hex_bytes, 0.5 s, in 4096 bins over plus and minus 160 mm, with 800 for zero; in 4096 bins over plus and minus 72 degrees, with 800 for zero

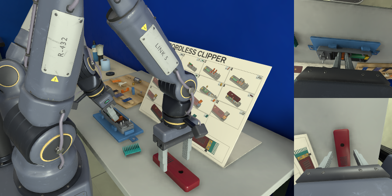R 64 429 490, 0 100 0, -83 0 -55, 68. L -133 428 729, 34 91 24, -57 0 82, 12. Base. Camera 469, -1 44 90, 100 3 0

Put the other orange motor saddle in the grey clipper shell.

8048028018008008006285B09C25F97FA86F7DCD22800800800
